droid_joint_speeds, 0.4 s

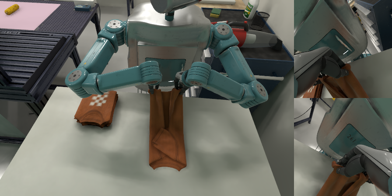R joints 87 24 -71 119 120 -93 -64, 280 -53 169, 0 0 -100, -95 30 0, 3, tips 15 33 125, 25 49 125, 4 53 126. L joints 76 25 -59 123 116 -101 -57, 277 77 168, 0 1 -100, 94 35 0, 2, tips 12 -35 125, 17 -52 126, 3 -53 125. Torso joints 242. Base. Camera 820 -66 751, -64 -2 -77, -5 100 1

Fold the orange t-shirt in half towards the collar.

[0.01, -0.01, -0.01, -0.08, -0.01, -0.03, -0.03, 1.00, 0.000, 0.000, 0.000, 0.000, 0.000, 0.000, 0.000, 0.000, 0.000, 0.10, 0.05, -0.10, -0.08, 0.03, 0.06, -0.11, 1.00, 0.000, 0.000, 0.000, 0.000, 0.000, 0.000, 0.000, 0.000, 0.000, 0.002, 0.000, 0.000, 0.000]
